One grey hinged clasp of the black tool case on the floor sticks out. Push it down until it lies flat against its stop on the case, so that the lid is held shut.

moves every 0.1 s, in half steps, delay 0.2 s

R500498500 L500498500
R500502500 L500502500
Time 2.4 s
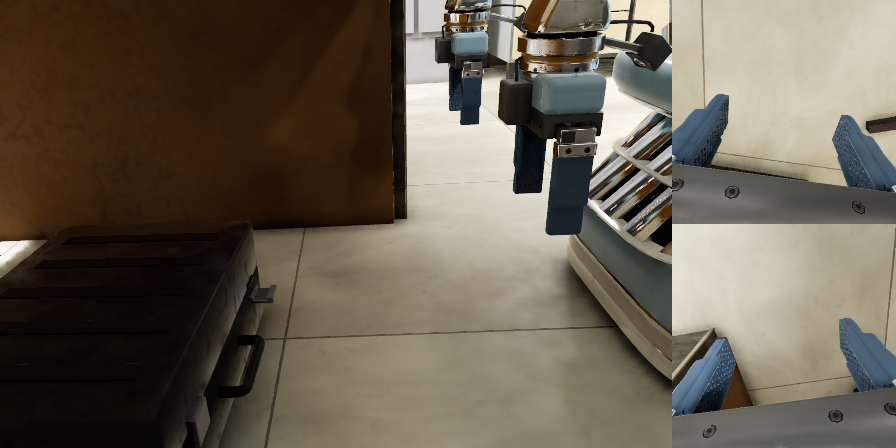C524 R551553474500600500499500400094e584421476 L549553372500600500498500400094e582421371

R502514500e498518500 L502514500e498518500
R502532500e498536500 L502532500e498536500
R502548500e496550499 L502548500e496550501
R500552500e494554499 L500552500e494554499
R500550500e496552499 L500550500e496552499
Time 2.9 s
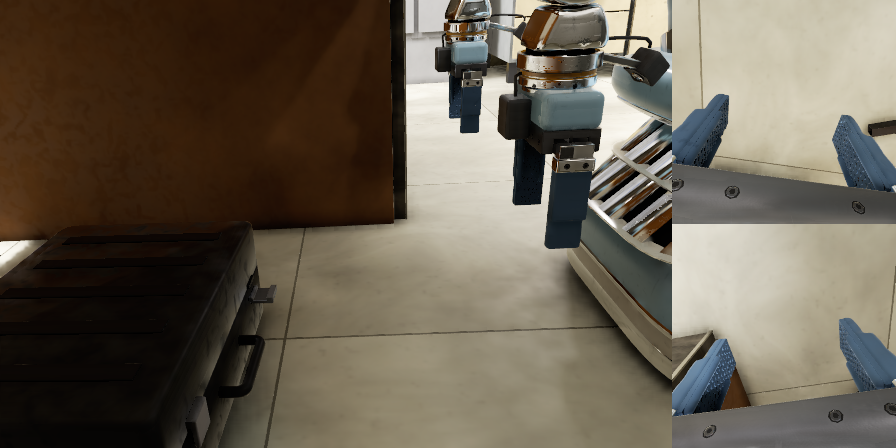C524 R551557474500600500499500400094e583424476 L549557372500600500498500400094e582424371

R500548500e498550500 L500548500e498550500
R500546500e498550500 L500546500e498550500
R500544500e498548500 L500542500e498548500
R500538500e502544500 L500538500e502544500
R500524500e511534502 L500524500e510534500
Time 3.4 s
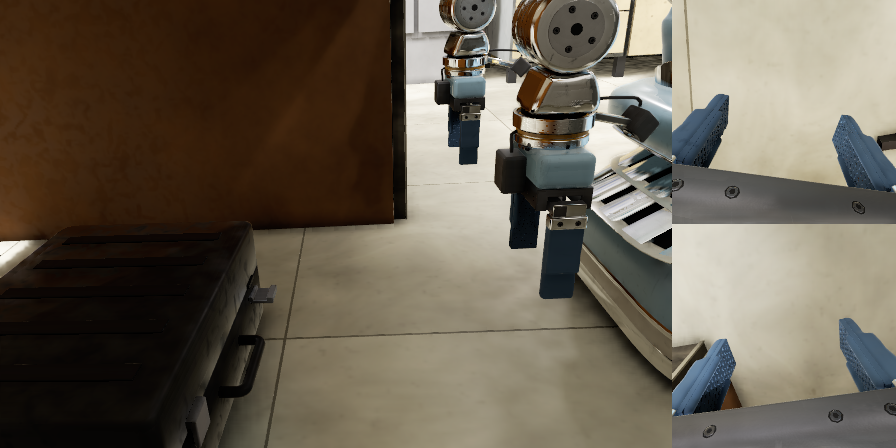C524 R551570474500600500499500400094e583436476 L549570372500600500498500400094e581437371

L500510500
hold
hold
hold
hold
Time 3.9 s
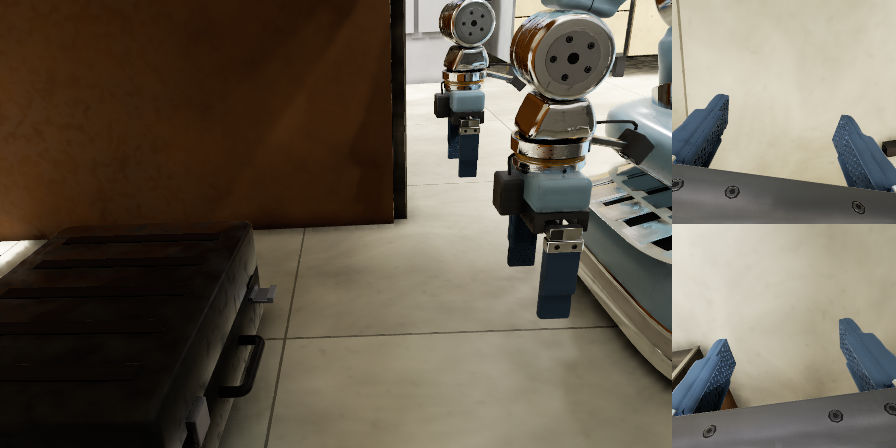C524 R551574474500600500499500400094e584443476 L549575372500600500498500400094e582443371

R495500495500500502460 L488498502501502504460
R487502488501500506460 L474498503504506511460
R474504475500502512460 L446500505508514521460
R462504463501502516460 L422500508512518528460
R455506458502502518460 L408498511514520530460
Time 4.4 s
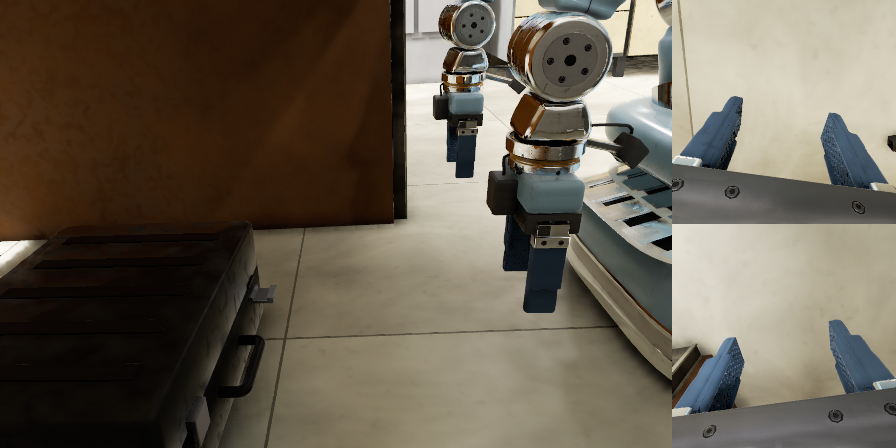C524 R549575472498600500499500400070e584443475 L546575373496600502496502400065e582443370

R452506457502502518460 L407496513515520532460
R455506458500502518466 L406494511513520532472
R454504456500502518500 L404494512513520532500
R454504456500502520500 L404494512512518530500
R454506456502502520500 L406492511512518528500
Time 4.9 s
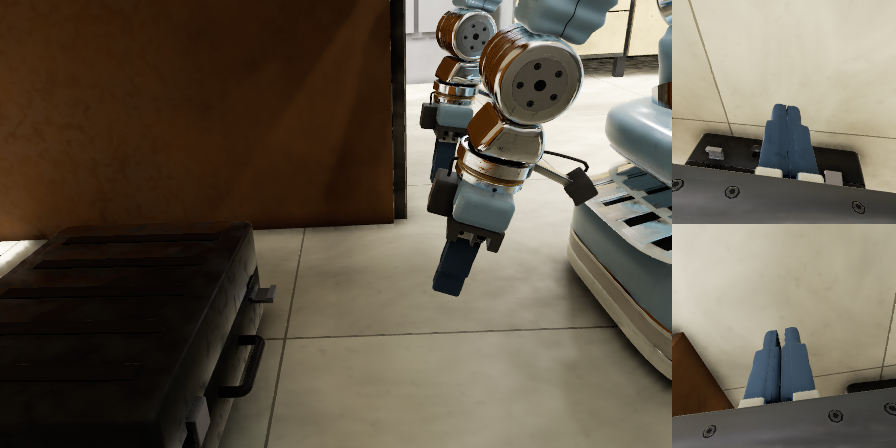C524 R538577462484599501497501400000e581446465 L524575375473595515478509403000e578448358

R452506457502502518500 L405490514510516529500
R452504457500502518500 L404490512510516529500
R452504457500502518500 L403490514510514527500
R452504457500502520500 L404488512509514525500
R453506459502502520500 L405488514509512525500
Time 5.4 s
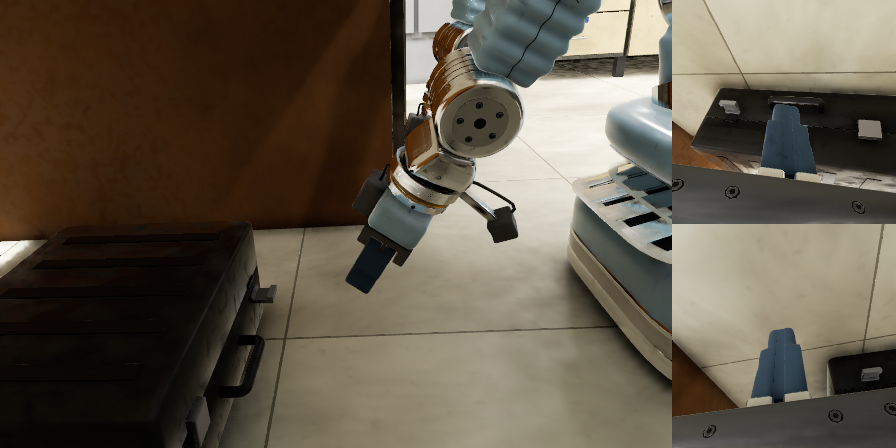C524 R527579452469595503495501400000e580450452 L501574378455585528462510408000e573459344

R455506458502502518500 L407488513509512525500
R454504456502502518500 L409488515508510521500
R452504457500502520500 L410486517506508519500
R452504457500502520500 L414486520506506517500
R453504459502502518500 L419486523505506513500
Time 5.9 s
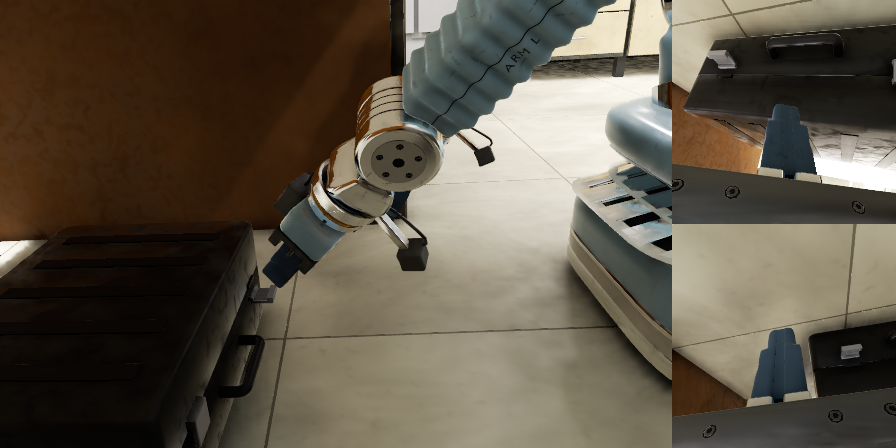C524 R515581441455589505492501400000e580457438 L478572381444574538452508413000e569475334

R452504457502502518500 L426488526506506509500
R454504456502502518500 L433488532505504505500
R453504459500502520500 L440490537504502501500
R453504459500500520500 L448490546503500495500
R450504457500500520500 L460494551502500489500
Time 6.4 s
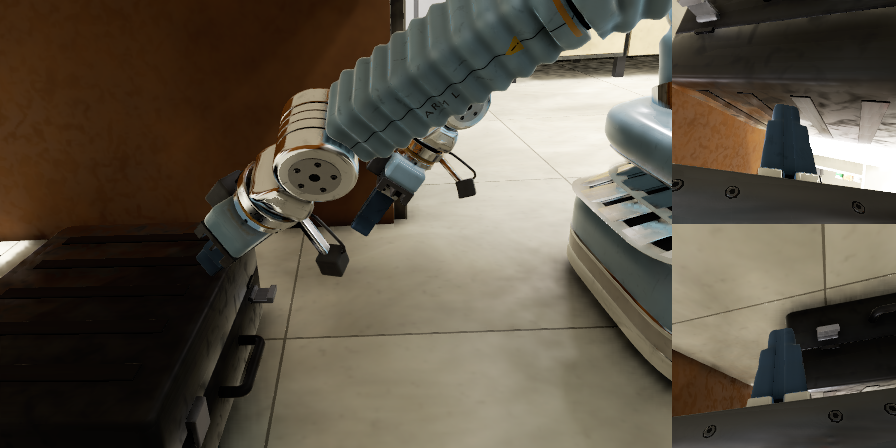C524 R504583431442581506491501400000e582467424 L460569387440567544447508415000e562491337

R452504457502502518500 L471496559503498483500
R459502460501502516500 L486498560501498477500
R464502467501500514500 L496498560501498475500
R472500475500500512500 L504498546500498480500
R483498485500500508500 L507498531501498485500
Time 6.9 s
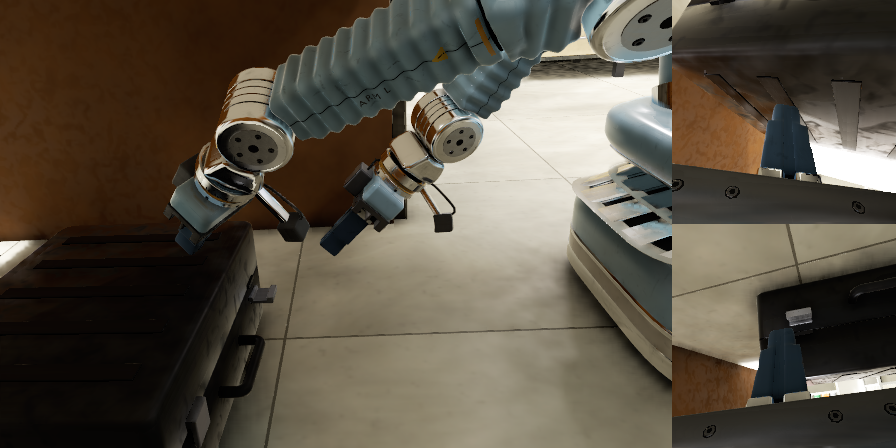C524 R493584421431572508489501401000e586481412 L452569400449574545449517415000e556499353

R492496491 L505496515
hold
hold
hold
hold
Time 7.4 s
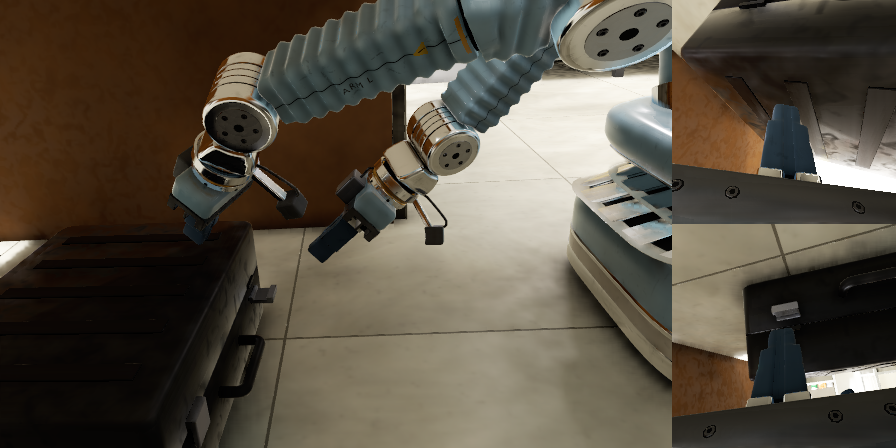C524 R489585418428569508490500401000e587486409 L453569406455577545452522415000e554502363

hold
R500496502
R500494502 L500494500
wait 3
R498506500 L502500502
R492520502 L502504502
R482542504 L502512500
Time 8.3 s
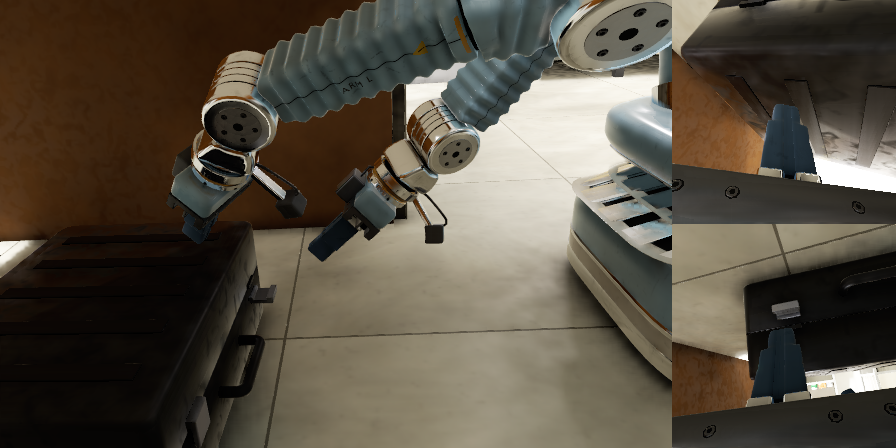C524 R489584418428569508490500401000e587486409 L453569406455577545452522415000e554502363

R474558503 L502516500
R470570504 L502520500
R470570504 L502518502
R470564504 L500516500
R468554503500502502500 L500514500
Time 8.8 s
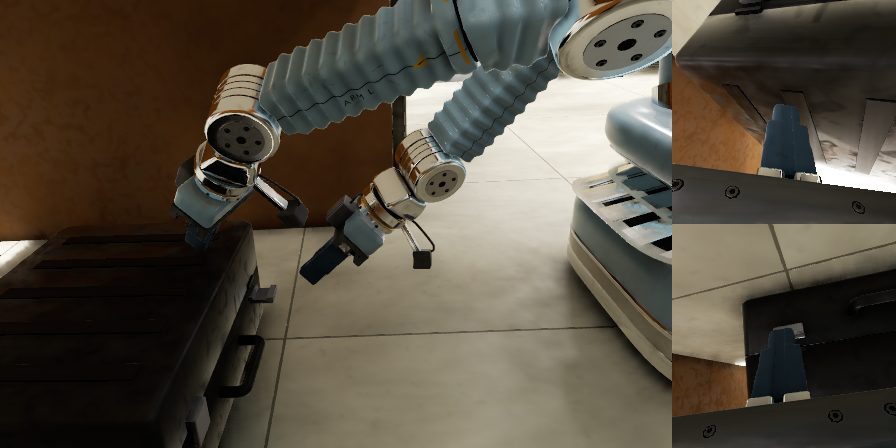C524 R485595419428569508489500401000e583497410 L453573406455577545452522415000e554504363

R467540501 L504516501
R465526501 L508518500
R468508503 L510516500
R474496501 L514524499
R482480502 L516530501
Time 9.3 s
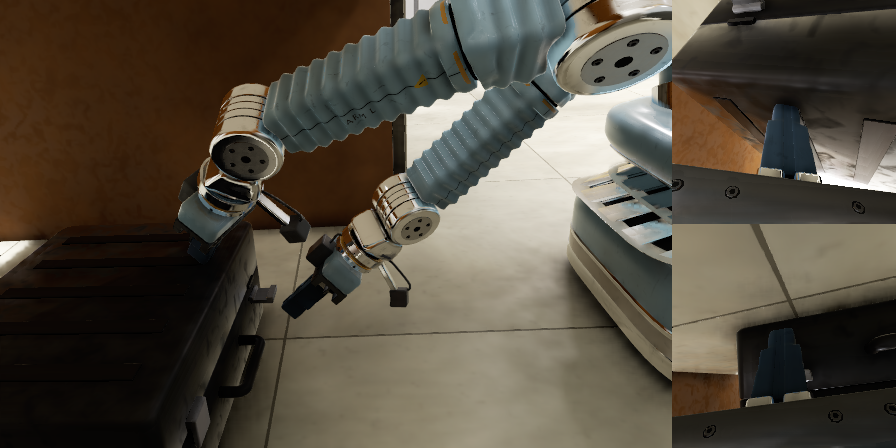C524 R477608420427568509488501401000e579515413 L453576406455577545452521415000e554507363

R492468500 L518536500
R498460500 L520540500
R498458500 L520544500496502491500
R496462501
R494464499
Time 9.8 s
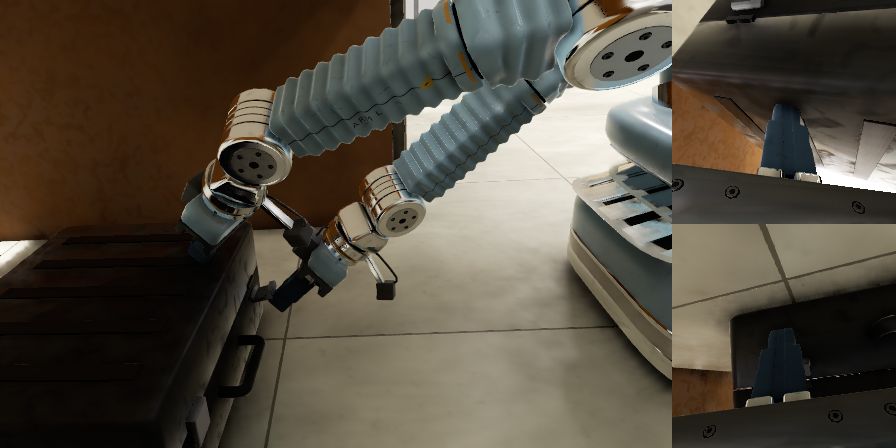C524 R473604420427568509488500401000e577513415 L453576406452575546452521415000e554506361

R490468500
R486474501
R482482502
R480488502
R480490500
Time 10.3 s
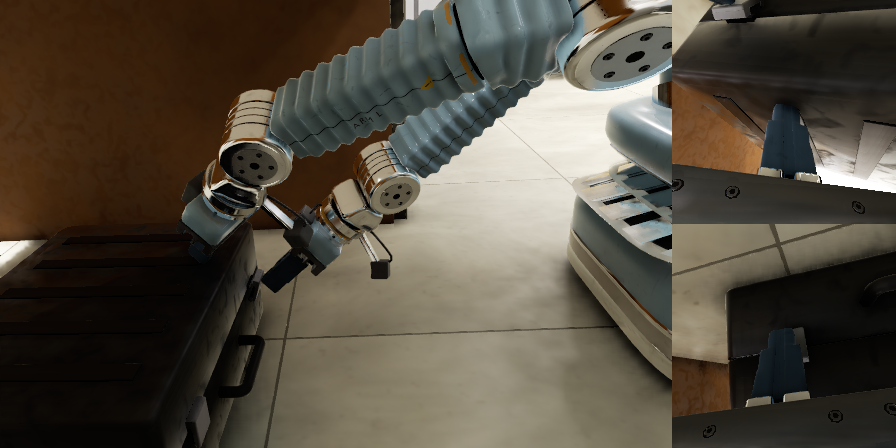C524 R471596420427568509489500401000e576507416 L453576406452575546452521415000e554506361

R476488501
hold
L522544499
hold
hold
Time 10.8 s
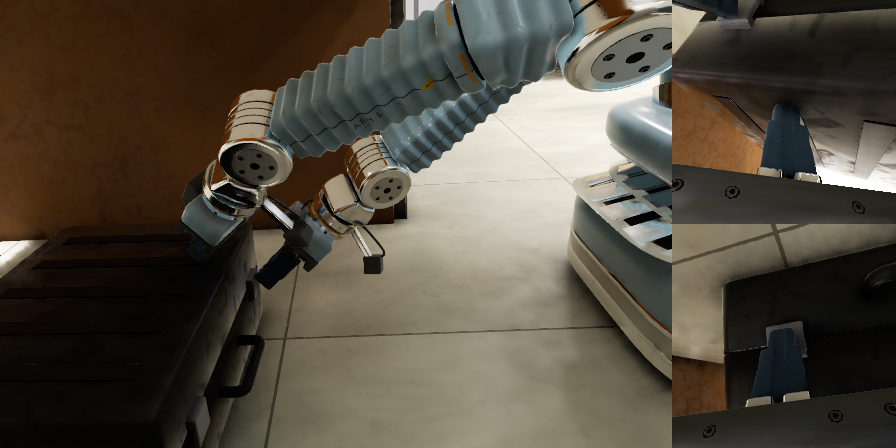C524 R469595420428569509488501401000e575507417 L453576406452574546452521415000e555506361

R494494501 L520536500
R506494501 L516526501
R523494501 L510508500
R541492502500500498540 L504490499496502493540
R558480504499498496540 L505474495496502499540
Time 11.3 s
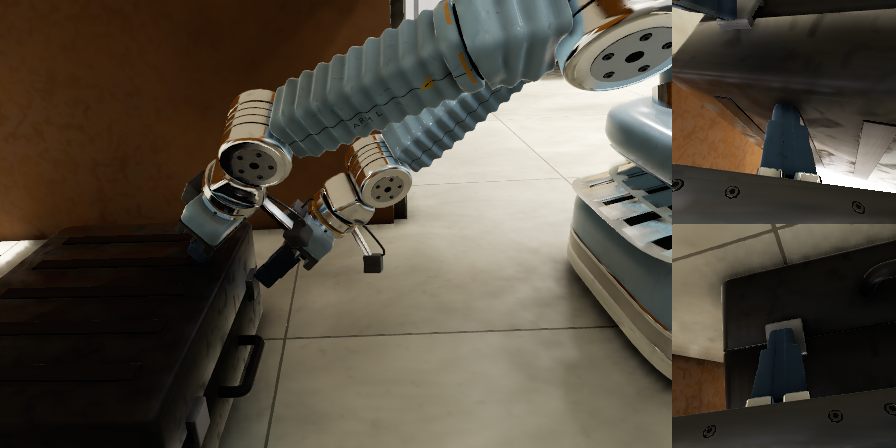C524 R469595420428568509489501401000e576506417 L453576406452575546452521415000e554506361

R573470509499498494540 L504458481495500507540
R581464514500498492540 L513450463497500513540
R579460516500500490540 L523452442498502519540
R569462518500500490540 L530460428497502523540
R561464516498500492539 L534468428497502523532
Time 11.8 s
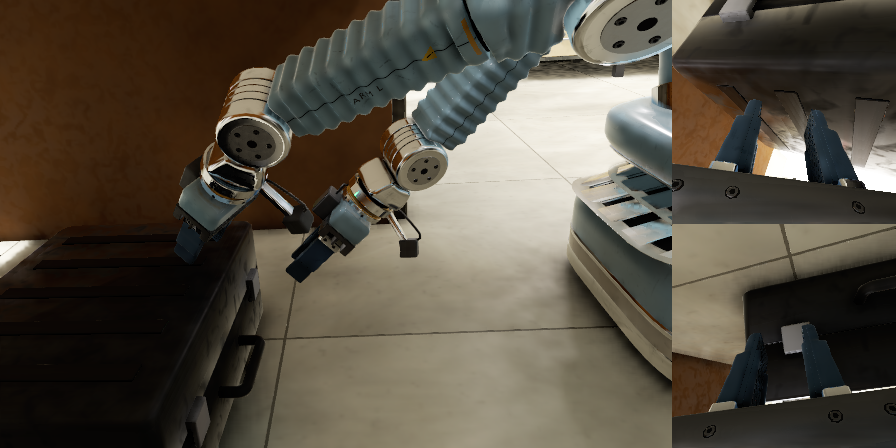C524 R484591421430571507490500401040e580491414 L454571402451575544451518415048e556498357

R544474515499500494500 L527478443497502517500
R529482510499500496500 L518488461498502511500
R513492505 L507494482
L503496493500500502500
hold
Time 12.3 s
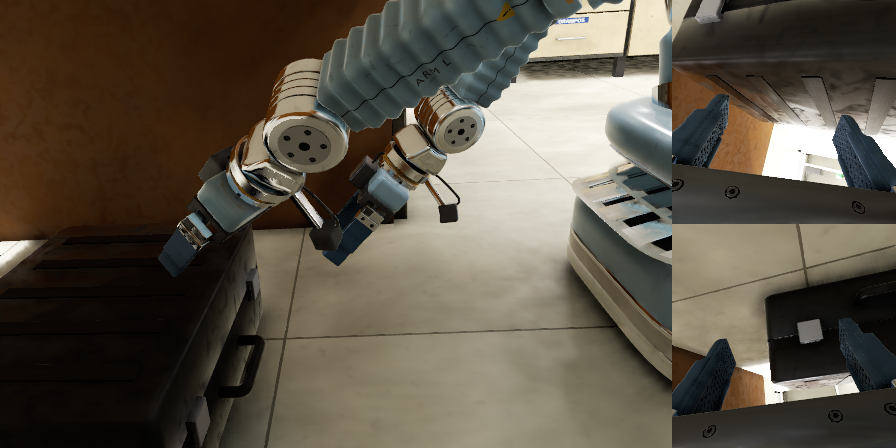C524 R496584425434575507490500400094e584476416 L460564388440568543447508415094e563488339

hold
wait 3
L500498502
hold
hold
hold
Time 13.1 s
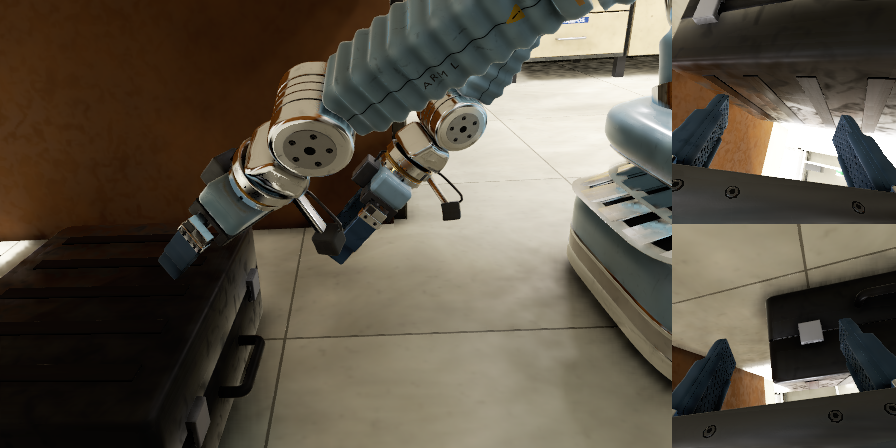C524 R497583425434575507490500400094e584475416 L461564387440567544447508415094e563488338

hold
hold
hold
hold
hold
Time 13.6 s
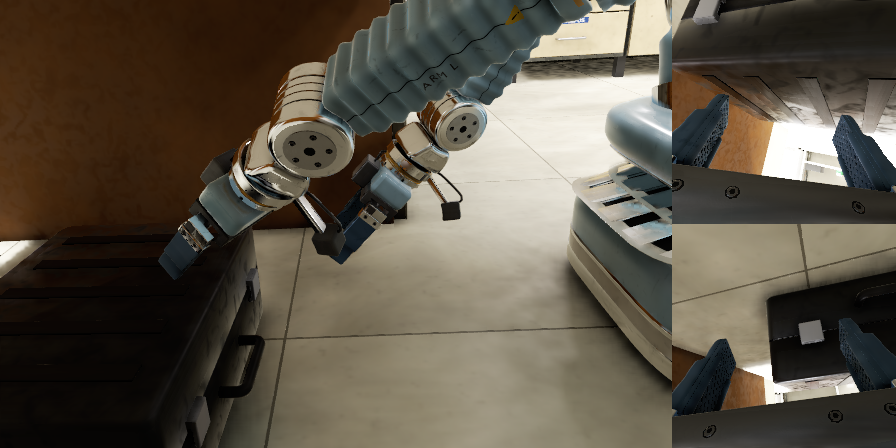C524 R497583425434575507490500400094e584475416 L461564387440567544447508415094e563488338

hold
hold
hold
hold
hold
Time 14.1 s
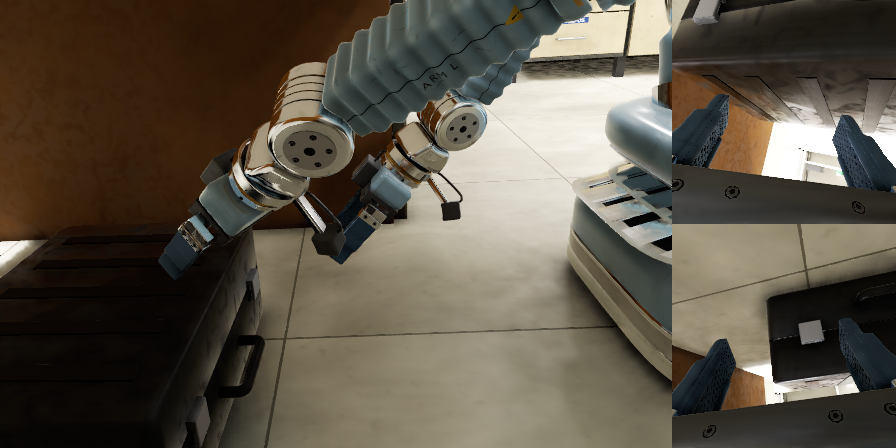C524 R497583425434575507490500400094e584475416 L461564387440567544447508415094e563488338

done
